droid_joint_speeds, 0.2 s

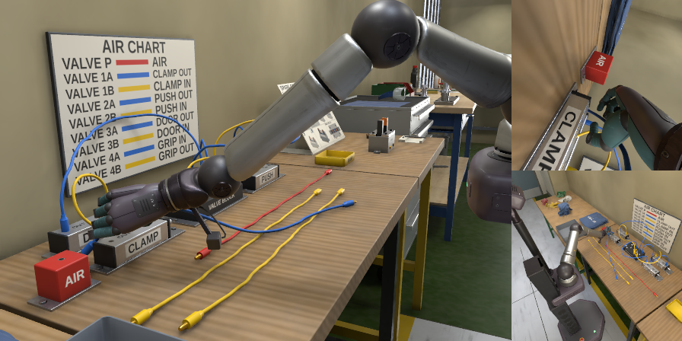R joints -48 71 -25 67 2 -24 -50, 736 402 67, 89 -16 -42, 18 98 0, 14, tips 18 26 106, 17 66 108, 6 43 74, -10 40 66, -22 39 59. Torso joints 719. Base. Camera 126 967 366, 45 -86 -24, -89 -46 -2

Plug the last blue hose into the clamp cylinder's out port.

[0.00, 0.00, 0.00, 0.00, 0.00, 0.00, 0.00, 0.85, 0.000, 0.000, 0.000, -0.001, -0.006, -0.001, 0.000, 0.000, 0.000, 0.000, 0.000, 0.000, 0.000, 0.000, 0.000, 0.000, 0.000, 0.000, 0.00]
